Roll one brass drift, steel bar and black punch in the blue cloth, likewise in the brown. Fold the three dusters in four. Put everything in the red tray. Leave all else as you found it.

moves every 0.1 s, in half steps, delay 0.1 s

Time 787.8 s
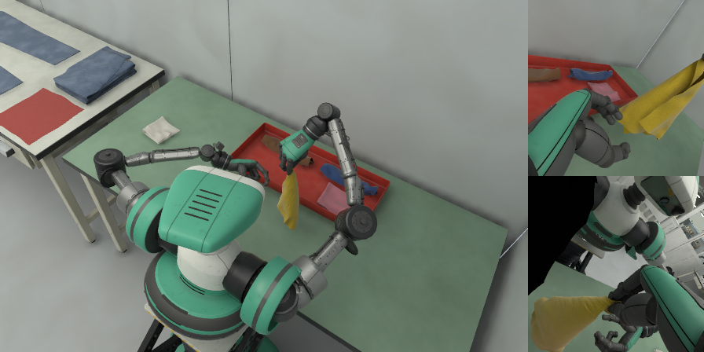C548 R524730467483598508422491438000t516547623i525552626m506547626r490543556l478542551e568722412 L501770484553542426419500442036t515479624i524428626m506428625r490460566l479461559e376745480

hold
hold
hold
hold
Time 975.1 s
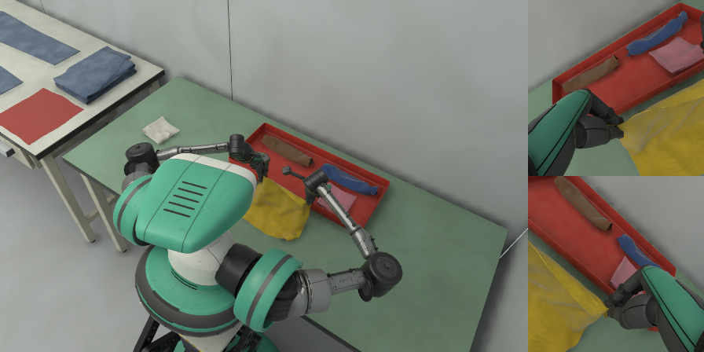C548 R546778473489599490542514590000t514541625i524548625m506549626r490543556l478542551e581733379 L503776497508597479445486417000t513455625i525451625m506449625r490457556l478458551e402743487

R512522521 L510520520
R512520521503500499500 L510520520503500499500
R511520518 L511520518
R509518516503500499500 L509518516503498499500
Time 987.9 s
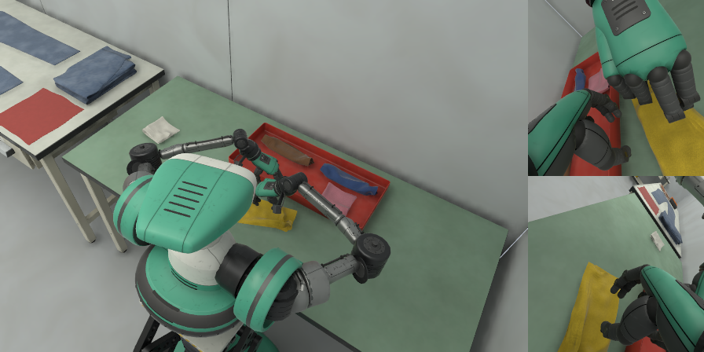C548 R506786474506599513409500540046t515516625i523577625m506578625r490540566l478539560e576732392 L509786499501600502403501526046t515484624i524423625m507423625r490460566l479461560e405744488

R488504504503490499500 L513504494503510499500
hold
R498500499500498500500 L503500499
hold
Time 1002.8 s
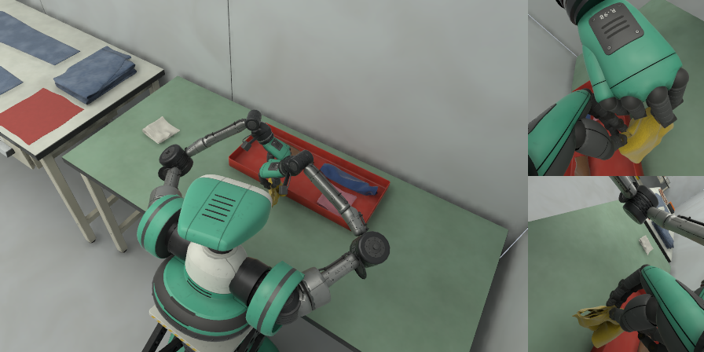C548 R511767481509598517408502540000t510540624i522550623m507554627r490543556l478542551e581745404 L519767499501600498408501539000t516466624i524453625m506452625r490457556l478459551e425761503

R532498530503510497500 L540498526503510497500
R535498529503510497500e501492498 L540498524503510497500
R533498528503510497500e501492496 L540498524503510497500
R535496527503512497500e501494496 L541498522503510497500
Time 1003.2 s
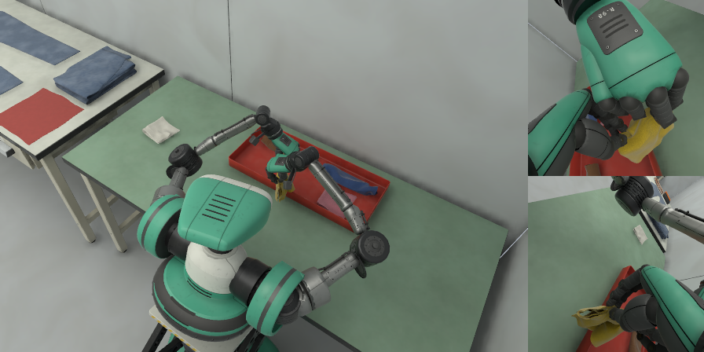C548 R518767487512598518411503546000t510540624i522550623m507554627r490543556l478542551e581744405 L527767505502600500411502546000t516466624i524453625m506452625r490457556l478459551e434760503

R533496526503512497500e497494501 L541496522503512497500
R534498524503512497500 L540500520503510497500
R534498524503510497500 L542498520503510497500
R537500523503508497500 L542500520503510497500
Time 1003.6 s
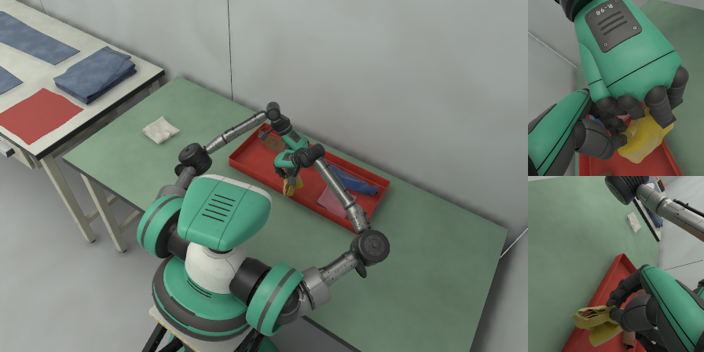C548 R525766492515597518415503553000t510540624i522549623m508554627r490543556l478542551e581743404 L535766509504600502415503552000t516466624i524453625m506452625r490457556l478459551e443757502

R537500521504506495500 L542500519504508495500
R540500520504504495500 L545500517504504493500
R543500517504500495500 L545500517506500494500
R546502513504500495500 L547500516506500494500
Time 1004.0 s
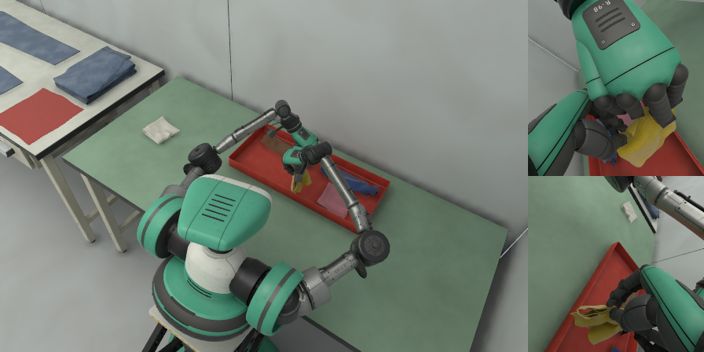C548 R533766497519596520418505557000t510540624i522549623m508554627r490543556l478542551e581743404 L544766513507600503418504556000t516466624i524453625m506452625r490457556l478459551e452754499

R547502512504500493500 L550500515506500494500
R545502511504500493500 L549502512504500493500
R544502508504500495500 L545502509504498493500
R538504506504500495500e506498489 L542502508504498493500
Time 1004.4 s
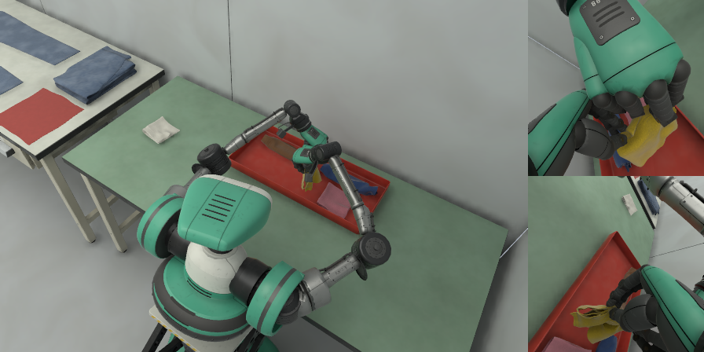C548 R543767499523595523418506556000t510540624i522549623m508554627r490543556l478542551e582744403 L554767516511599507418505556000t516466624i524453625m506452624r490457556l478459551e461751495

R534504505504500495500 L536504506504500495500
R527508503 L528508503504500495500
R521514501501500498500 L522514503501500496500
R516520501 L518520502
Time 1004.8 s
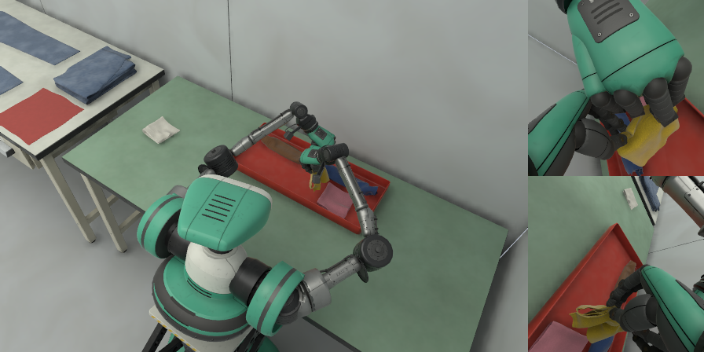C548 R550768500525594524418507556000t510540624i522549623m508554627r490543556l478542551e583745401 L561768517515599509418507556000t516466624i524453625m506452624r490457556l478459551e467749491

R515522501499500497500 L515522501
R511520499 L512522502501500498500
R508518501 L508520501
R506516500 L506516500
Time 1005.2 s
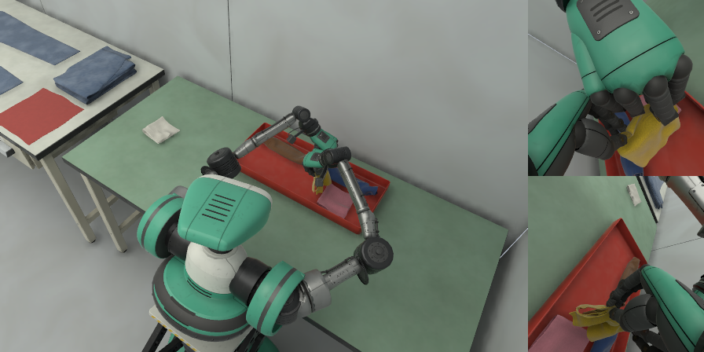C548 R552773501526594524418509556000t510540624i522549623m508554627r490543556l478542551e583747400 L564773518516598509418508556000t516466624i524453625m506452624r490457556l478459551e470750489

R504512499 L504512499
L503506499498500499500
L501502498
hold
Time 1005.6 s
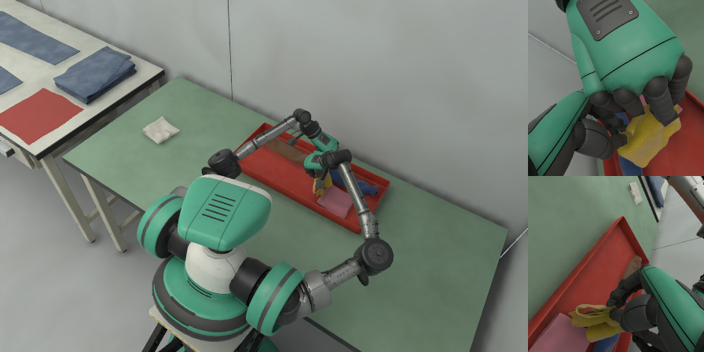C548 R553775501526594524418509556000t510540624i522549623m508554627r490543556l478542551e584748400 L565775518516598508418509556000t516466624i524453625m506452624r490457556l478459551e471751489

hold
R501500498
hold
hold
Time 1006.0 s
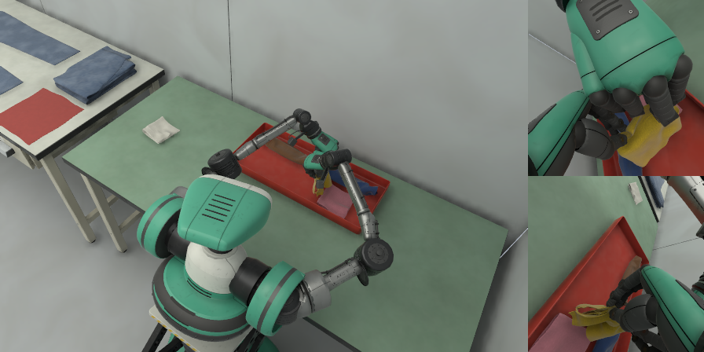C548 R553775500526594524418509556000t510540624i522549623m508554627r490543556l478542551e584748400 L565775518516598508418509556000t516466624i524453625m506452624r490457556l478459551e471751489

hold
hold
hold
hold
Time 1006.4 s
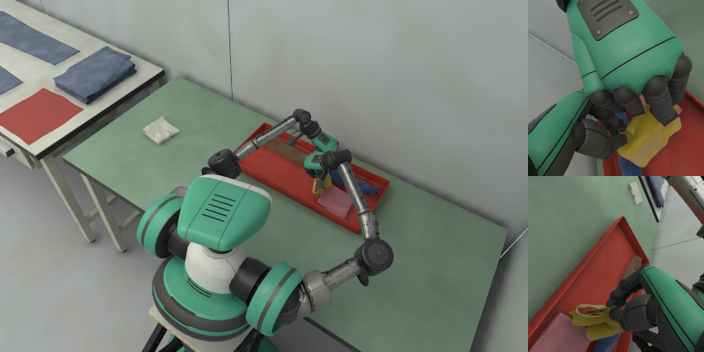C548 R553775500526594524418509556000t510540624i522549623m508554627r490543556l478542551e584748400 L565775518516598508418509556000t516466624i524453625m506452624r490457556l478459551e471751489

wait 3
R498504499 L500504500
R497508501498500499500 L499510502
R499516502497500497500 L499516502498500499500
R499520504497500497500 L497520503497500497500
R497526503497500497500 L497524503495500496500
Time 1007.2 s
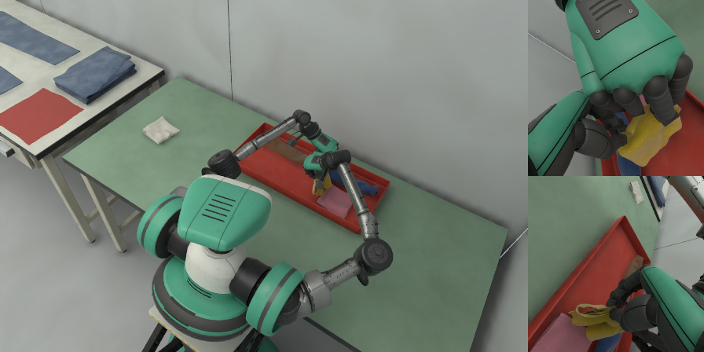C548 R553777501527594523418510556000t510540624i522549623m508554627r490543556l478542551e583748400 L565777518516598508418509556000t516466624i524453625m506452624r490457556l478459551e471752489

R494526504495500496500 L494526506495500496500
R491524508495500496500 L494522506495500496500
R490518509495500496500 L490520509496500494500
R483516513495500496500 L483516513496500494500
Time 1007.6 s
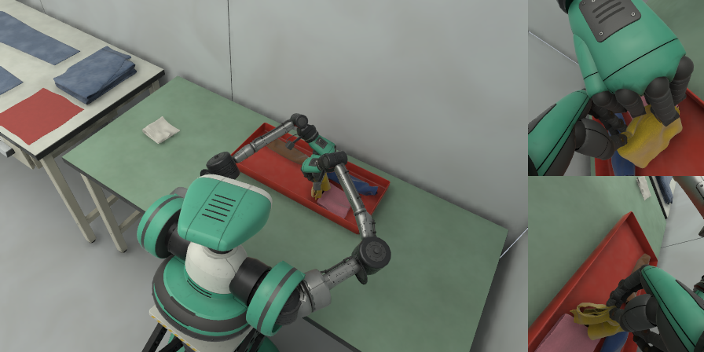C548 R553782502529594520418514556000t510540624i522549623m508554627r490543556l478542551e583750402 L564782519518598504418513556000t516466624i524453625m506452624r490457556l478459551e469756490

R475512517496502494500e485490526 L475512519495500496500e476512515
R470510521496502494500e481488532 L471510522495500496500e473510516
R469508523496500494500e478490533 L469508523496500494500e474512514
R470510521495500496500 L470512521494500494500e475518513
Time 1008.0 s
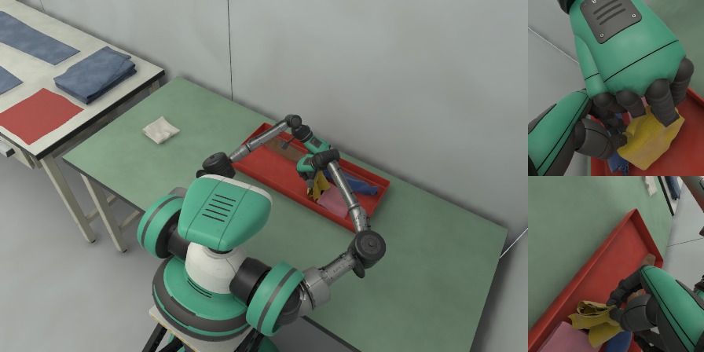C548 R548785505532593517419518556000t510540624i522549623m508554627r490543556l478542551e579749408 L560785522522598501418517555000t516466624i524453624m506452624r490457556l478459551e464759493

R472512520495500496500 L472512520494502494500
R473516518494500494500 L474516521493502496500
R475516519494500494500 L474516521493500496500
R475516519496500494500 L475518519496500494500
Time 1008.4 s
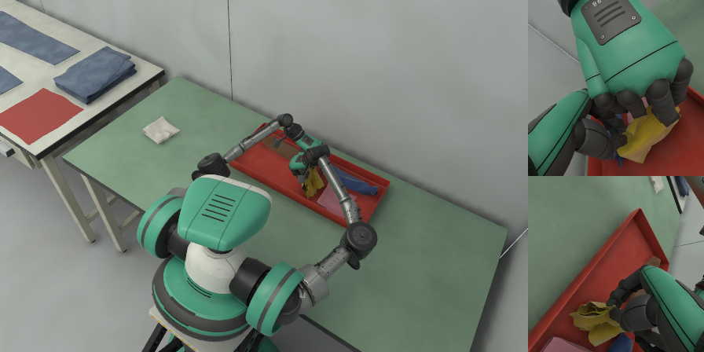C548 R543788509535593513420523555000t510540624i522549623m508554627r490543556l478542551e574748414 L554788526526597497420523555000t516466625i524453624m506453624r490457556l478459551e460762495

R475518517496500494500 L475518517496500494500
R476520515496500494500 L477518518494500494500
R478520516494500494500 L478518516494500494500
R478522516496502494500 L478522516495502496500
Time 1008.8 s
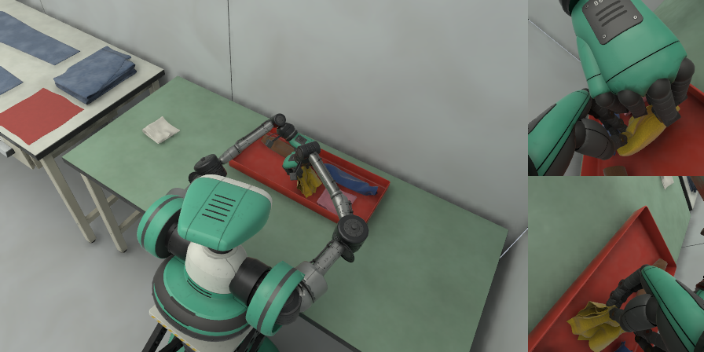C548 R538791513539592509421529554000t510540624i522549623m508554627r490543556l478542551e569748420 L550791530530595493421529554000t516466625i524454624m506453624r490457556l478459551e456766496

R478522516495502496500 L478524516495502496500
R480524514495500496500 L480524514495500496500
R480524514495500496500 L480526514497500497500
R478524514497500495500 L480524514497500497500
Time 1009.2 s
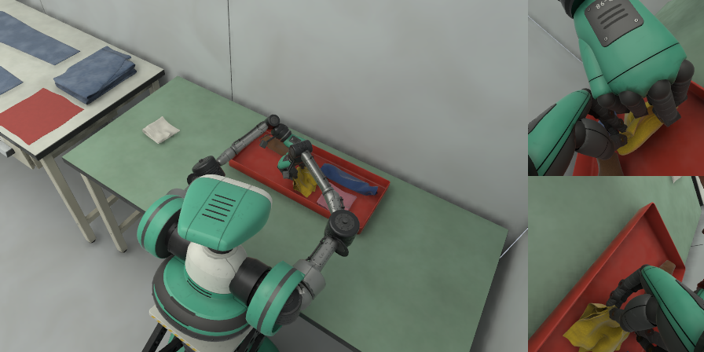C548 R534796516542591505422533553000t510540624i522549623m508554627r490543556l478542551e563749425 L545796533533594489422533553000t516466625i524454624m506453624r490457556l478459551e454768497

R478524514497500495500 L480522514496500494500
R481522513 L481522513
R482522511497500497500e476500515 L482522511497500497500
R484518509 L484518509499500497500
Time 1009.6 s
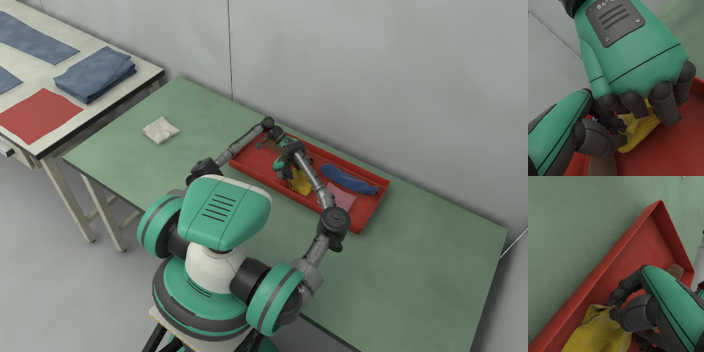C548 R530801519545589503423537552000t510540624i522549623m508554627r490543556l478542551e558751429 L541801536535593487423537552000t516466625i524454624m506453624r490457556l478459551e453771497

R487514508499500497500 L487514508
R490512505 L491510508501500498500
R492508504 L494508504
R497504501501500498500 L497506501498500499500
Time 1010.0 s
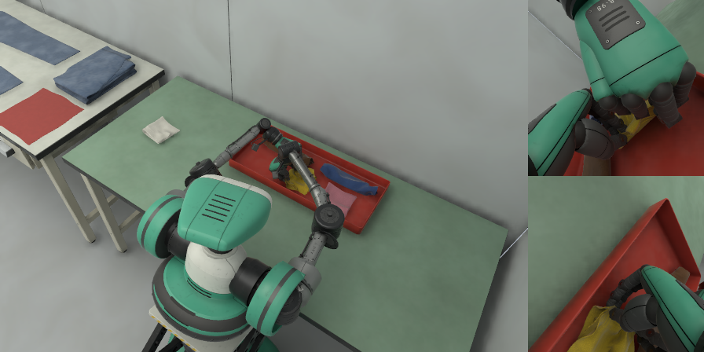C548 R527804520546589502424539552000t510540624i522549623m508554627r490543556l478542551e554751431 L539804538537592486424538552000t516466625i524454624m506453624r490457556l478459551e452772497

hold
hold
hold
Rt509534482i498490494m497480488r500500501l500500501 Lt504463482i494514492m499513491r500500501l500500501
Rt507516493i500501499m498493494r500499502 Lt502480492i498501498m500500497r500502503l501502502
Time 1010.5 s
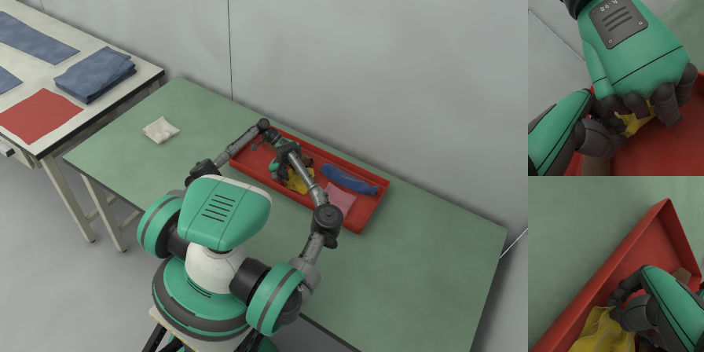C548 R527805521547588502424539552000t510540624i522549623m508554627r490543556l478542551e554751432 L538804538537592486424539552000t516466625i524454624m506453624r490457556l478459551e452772497

Rt506494500i502514502m499508498r500499505l500499504 Lt500501499i500485501m501485500r500502506l501502505
Rt506485501i502517502m500513499r500498505l501498505 Lt499509500i500485500m501481501r500502508l501502507
Rt505482502i502516502m500514500 Lt499513501i500482500m500482501l500501506
R500498500t501489501i501507501m500508500r500500502l500500502 Lt499513501i500489500m500491501r500500504
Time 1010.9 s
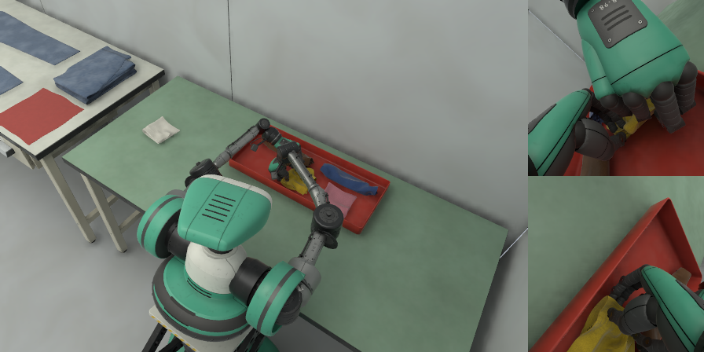C548 R527805521547588502424539552011t515535623i523562625m506561625r490542561l478541555e554751431 L538805538537592486424539552011t516466623i524442625m507439624r490460562l479461556e452772497

Rt500497500m500502500r500500502l500500502 Lt499506500i500495500m500498500
Ri500499500 Lt500500501
R498500499r500500502 L498500499t500498500m500501500
R497500501r500500502l500500501 L497500501t501494499
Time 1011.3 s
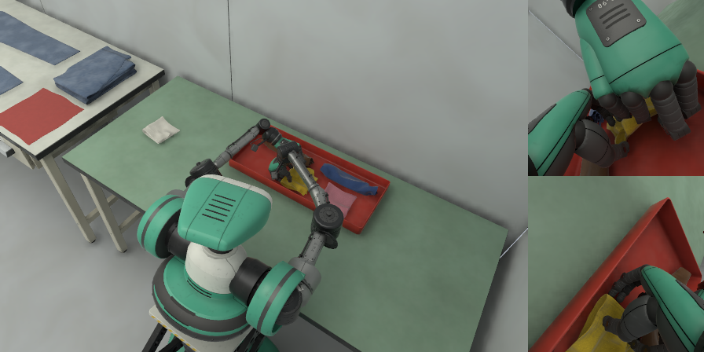C548 R527805521547588502424539552029t515525624i524569626m506569625r490541563l478540558e554751432 L539805538537592486424539552031t515477624i524431625m506431625r490460566l479461559e452772497

R495500503 L494500504t501490498i499503500m500503499r500500498l500499499
R492498504r500499501 L492498504t501489498i499504500m500505499r500500497l501500497
R492498506r500499501l501499501 L492498504l501499497
R492498506 L492498504t500497500r500500497
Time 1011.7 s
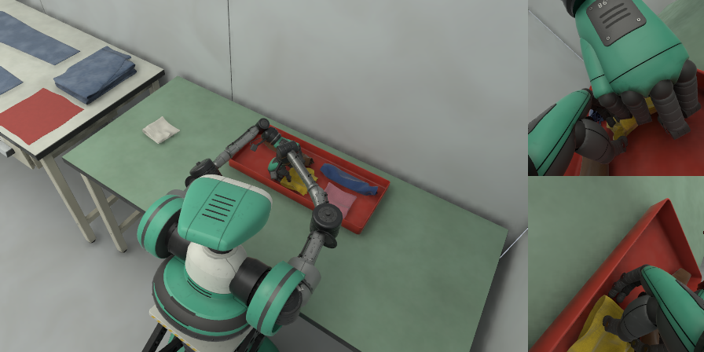C548 R526805521547588502424539552028t515525624i524568626m506569625r490541565l478540559e553751432 L538805539537592485424539552019t516468623i523434625m506434624r490459564l479461558e452772497

R494500504 L494498504t499501501i500501500r500500497l500500498
R495500503 L494500504m500500501l500500498
R496500501 Lt500502501r499499498l500499498
L497498501r499499500l500499500
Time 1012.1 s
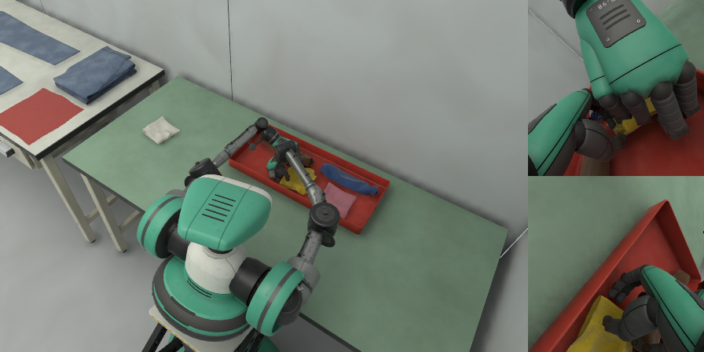C548 R525805522547588502424539552028t515525624i524568626m506569625r490540566l479539560e551752433 L536805540537592485424539552015t515466623i523435625m506436624r491460561l479461555e452771497

L498498499t500501500r500500501l500500501
R500498500 Lr500500502l500501502
Lt500501500r500500502l500501502
Lr500500502
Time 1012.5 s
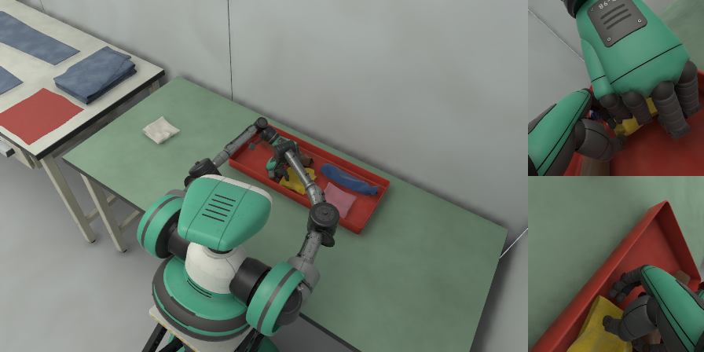C548 R525805522547588502424539552028t515525624i524568626m506569625r490540566l479539560e551752433 L536805540537592485424539552017t515467624i523436625m506436625r490459561l478460556e451772497

Lr500500502l501500502
hold
R500500500 Lr500500501
R500496500499500502500 L500496500t500501500
R497490501 L499490502502500501500r500500501
R493482502501500503500 L496482505503500503500
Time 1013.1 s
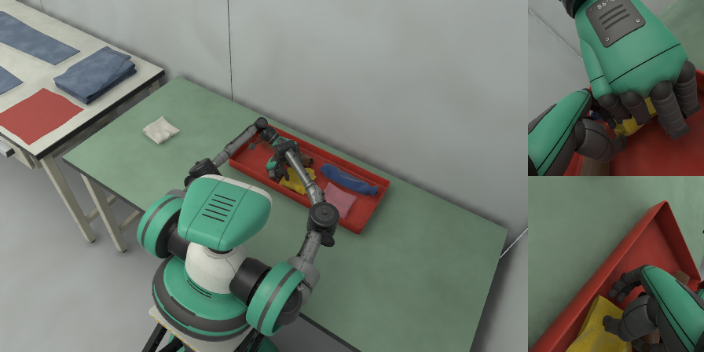C548 R525805522546589502424539552028t515525624i524568626m506569625r490540566l479539560e551752433 L536805540537592486424539552018t515468624i523436625m506436625r490459564l479461558e451771497

R490474503503500505500 L494476506505500504500l500500501
R490466503504500508500 L491468508505500504500
R490460505504500508500 L491462508504500506500t500506500i501496500m500496500r500501501l500500501
R488456504504500508500 L489456507506500508500
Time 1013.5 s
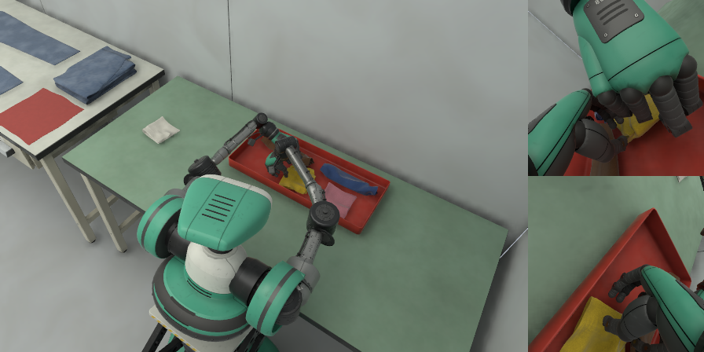C548 R523799523543590503422535553028t515525624i524568626m506569625r490540566l479539560e551750433 L535800541535593488423535553019t515469624i523435625m506436625r490459565l479461559e451769498

R487454502503502510500 L490454503508500509500r500500501
R489454496504502512500 L488456498508500509500
R486456491506500515500e518484489 L487454494507500511500e480478510
R482456483506500515500 L485456489508500513500
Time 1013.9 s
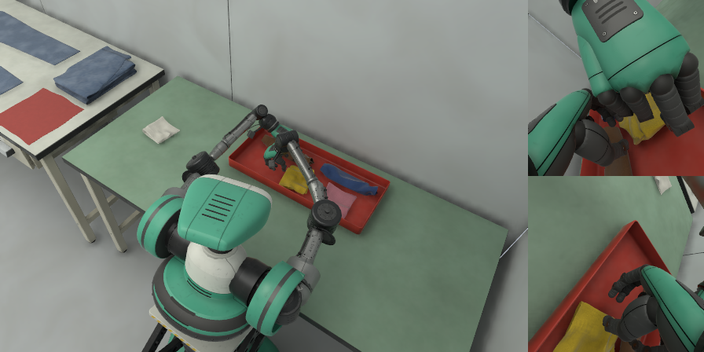C548 R520790524536593506421528554028t515525624i524568626m506569625r490540566l479539560e551748433 L532791542529595493421528554028t515474624i524432625m507432625r490460566l479461559e449765499

R480456477504502512500 L483454482508500513500
R478458471504502514500 L481458475506500513500
R477460469506500515500 L478458471506500513500
R479466468506500515500 L479464470506500513500
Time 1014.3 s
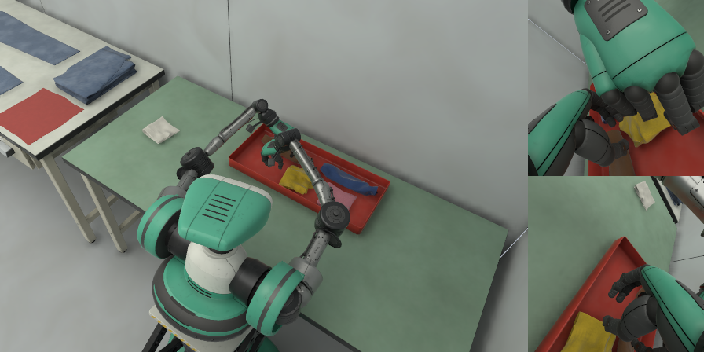C548 R515782519527596509419518556028t515525624i524568626m506569625r490540566l479539560e557745429 L528782539520598498418518555028t515475624i524432625m507432625r490460566l479461559e444762501

R482472466504500512500 L482470471506500513500
R482476465502500511500 L486476468503502510500
R484478465501500509500 L486478468501502509500
R485480463500502506500 L487480464500502506500
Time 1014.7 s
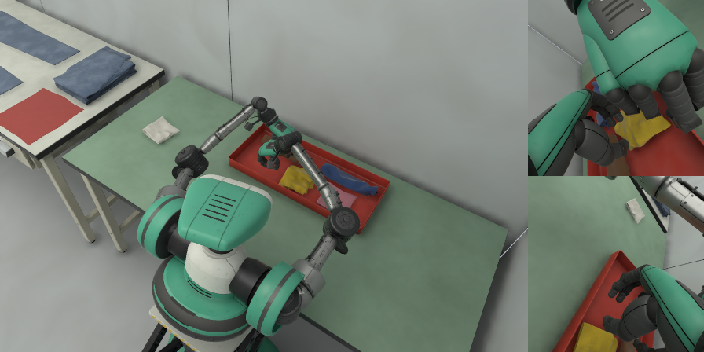C548 R511776512519597512418509556028t515525624i524568626m506569625r490540566l479539560e563745425 L525776533512599502418509556028t515475624i524432625m507432625r490460566l479461559e440761502

R486480461500502506500e522492480 L486480461500500506500
R487480458500500506500e525492477 L486482459500500506500
R488482454500500506500e525494475 L489482456502500507500
R489488452500500506500 L491488453500500506500
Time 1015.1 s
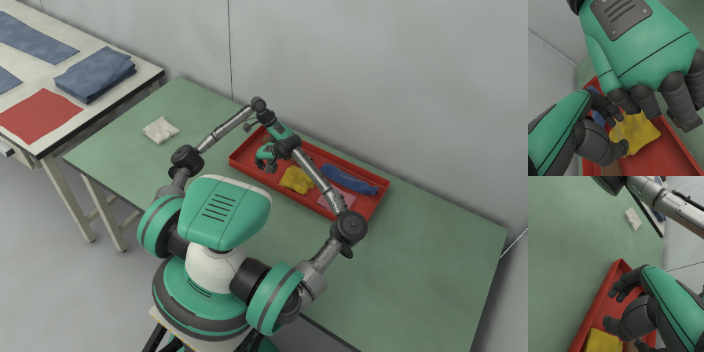C548 R508772504515598513418505557028t515525624i524568626m506569625r490540566l479539560e568744421 L522772525508600503418505556028t515475624i524432625m507432625r490460566l479461559e436760503

R491488453500500506500 L491488451500502506500
R493492453500500506500 L492492455500502506500
R493492458 L494492460
R494496466499500504500 L496496467499500504500
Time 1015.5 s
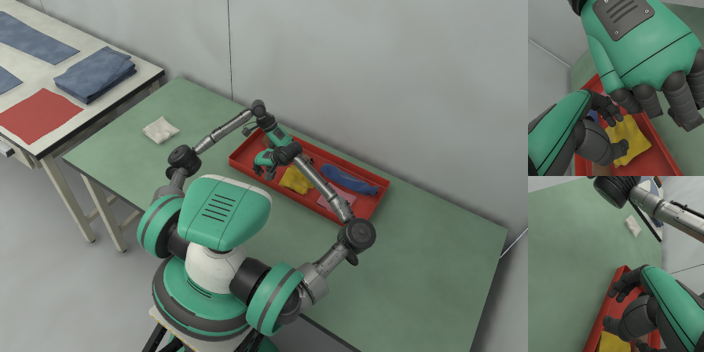C548 R506770495511599513418501557028t515525624i524568626m506569625r490540566l479539560e573745415 L520770516504600503418501557028t515475624i524432625m507432625r490460566l479461559e433761503

R496498475 L496498473
R497500484499500502500 L497500484499500502500
L498500493
hold
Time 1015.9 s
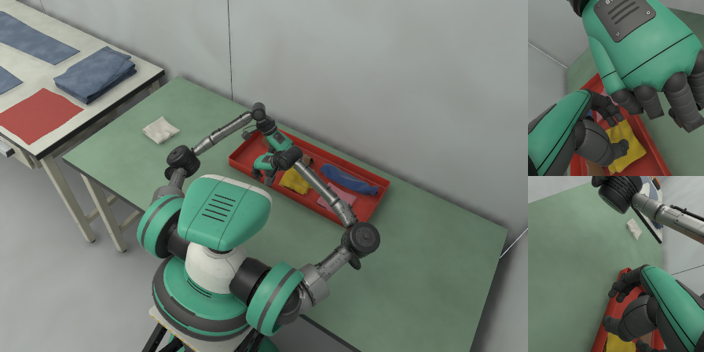C548 R505770490509599513418500557028t515525624i524568626m506569625r490540566l479539560e576745412 L519770511502600503418500557028t515475624i524432625m507432625r490460566l479461559e432762503

hold
Rt504502500i500504500
Rt528515497i501518501m500513504r500499505l500500501
Rt547534485i503550491m500542502r498509535l500500514
Rt544551469i502560479m499569487r494552553l492521540
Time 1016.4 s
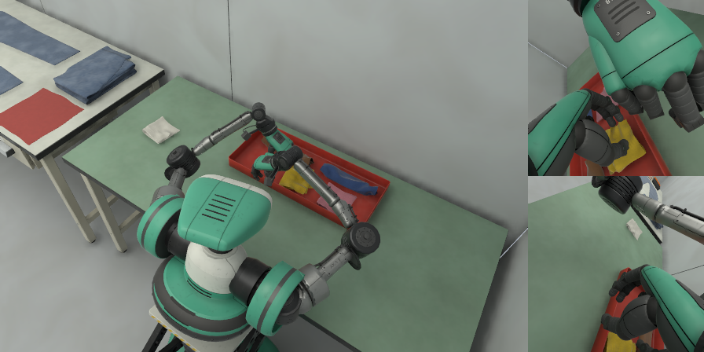C548 R505770490509599513418500557030t525529624i524575626m506572627r490540567l479539560e576745412 L519770511502600503418500557028t515475624i524432625m507432625r490460566l479461559e432762503

Rt518558458i501547475m498563476r493596528l482564536
Rt494546464i500525481m498538477r495586498l482577510
Ri500510490r499546482l486556486
Rt491507496i499500500m499503497l496518490
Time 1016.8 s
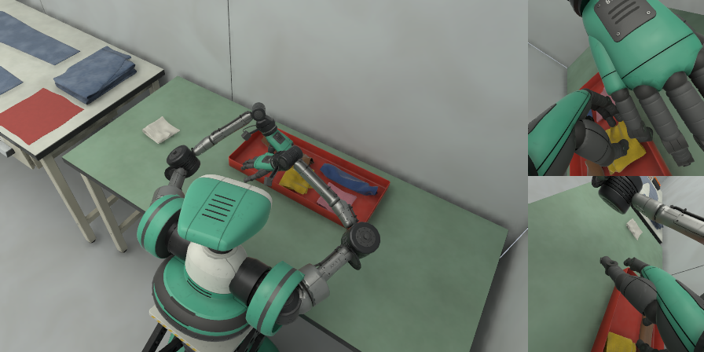C548 R505770490509599513418500557034t567594581i527638602m505648608r483626612l462597602e576745412 L519770511502600503418500557028t515475624i524432625m507432625r490460566l479461559e432762503

Rt498493506i493477518m499478515r500494504l497504497
Rt494479512i490444529m499430519r502455517l501484510
Rt484466511i493420520m501402485r505414496l512442508
Rt471457501i498432505m503424456r506418458l519427482
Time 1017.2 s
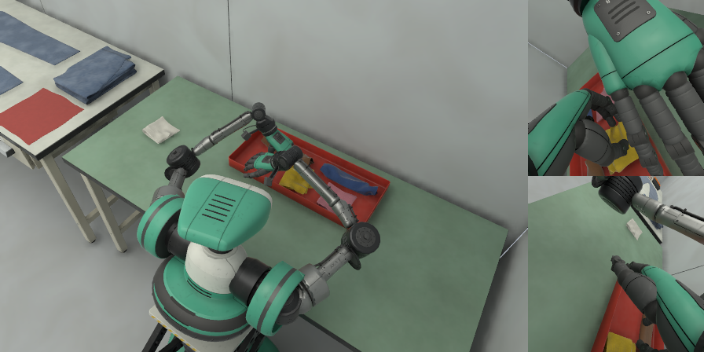C548 R505770490509599513418500557009t556593584i519616619m503619623r484622614l458613594e576745412 L519770511502600503418500557028t515475624i524432625m507432625r490460566l479461559e432762503

Rt473464493i501463497m502467457r505454451l515447460
Rt482477495r502489471
Rt491490498i500496499m500498493l503497486
Rt496498498m500500495r500500495l501499494
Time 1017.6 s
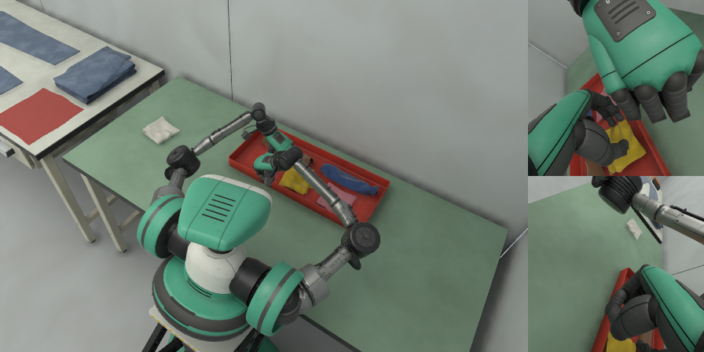C548 R505770490509599513418500557000t526547584i517551626m506544579r490540572l477539566e576745412 L520770511502600503418500557028t515475624i524432625m507432625r490460566l479461559e432762503

R503498497t497499497r500501495l500500496 L499498502
R511498493500502500500t499499498 L499498504
R523500489499504502500t499500498 L496500507502500501500
R533500484499506502500 L494502513
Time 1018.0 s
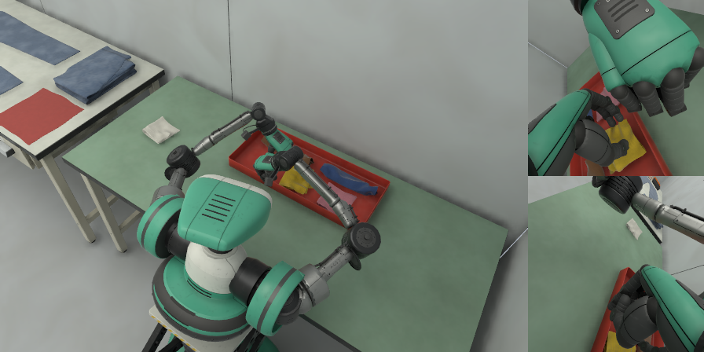C548 R506770490509599513418500557000t521544581i517548625m506544574r490540566l478539560e576745411 L519770512502600503418500557028t515475624i524432625m507432625r490460566l479461559e432762503

R544500481497506501500 L492504516503500499500
R553498480497508501500e526502460 L492504518
R560500480497510503500e525500458 L494506519503500497500e489496501
R561498483497510503500 L498508518
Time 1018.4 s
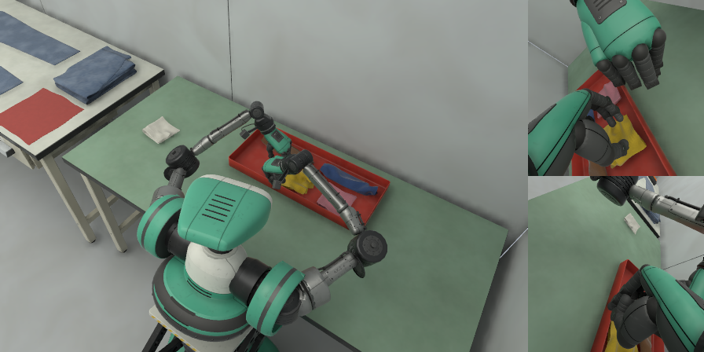C548 R515770486508599511421500561000t521544580i517548625m506544574r490540566l478539560e581747405 L518771515503600504418500557028t515475624i524432625m507432625r490460566l479461559e431762503

R561498487495512503500 L501508517503498499500
R558500492495512503500 L504514514
R551500500497512503500 L506516513
R542500506499512504500 L509518510
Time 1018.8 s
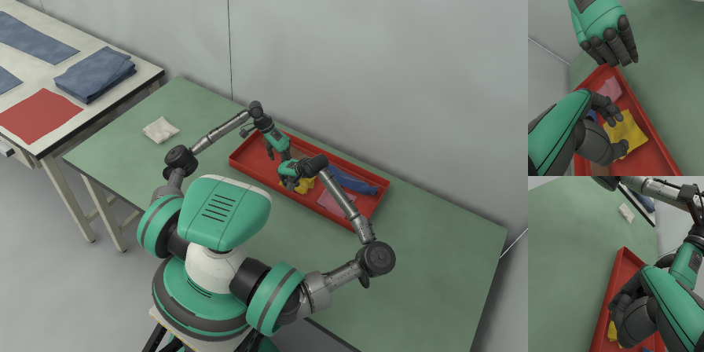C548 R527770483507599508426500567000t521544580i517548625m506544574r490540566l478539560e585748397 L518773518504600506417500556028t515475624i524432625m507432625r490460566l479461559e430761503

R538500513502514507500 L511520510
R538504519503514510500 L510522508
R540508526505516510500 L510524508
R542512533507516511500 L510526508
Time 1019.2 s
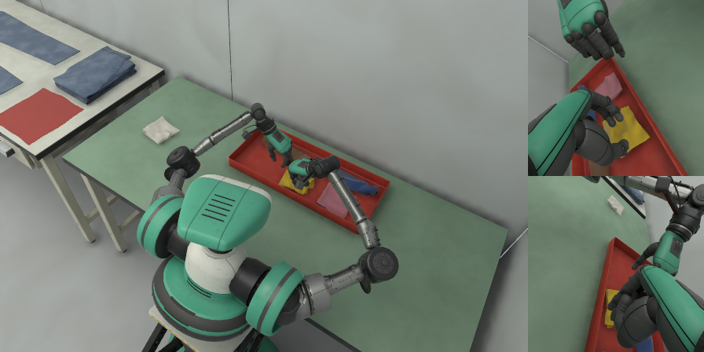C548 R535770486503600508433496574000t521544580i517548625m506544574r490540566l478539560e586750394 L520777520503600506417500556028t515475624i524432625m507432625r490460566l479461559e432763503

R542514538507518511500e504510495 L511526506
R543518542507516511500e501510498 L509526503
R544520544508516509500 L509524503
R543520548508516509500 L508520503
